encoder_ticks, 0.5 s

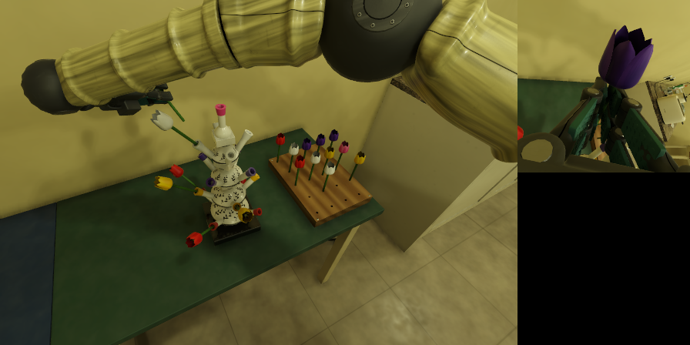R joints 109 1 35 47 87 97 76, 1021 -229 387, 10 -89 -45, -72 -38 58, 5. Torso joints 732. Base. Camera 506 109 706, 38 -58 -72, -82 -57 3
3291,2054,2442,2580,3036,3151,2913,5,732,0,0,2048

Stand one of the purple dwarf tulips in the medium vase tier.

3255,2052,2436,2627,3045,3186,2971,0,732,0,0,2048
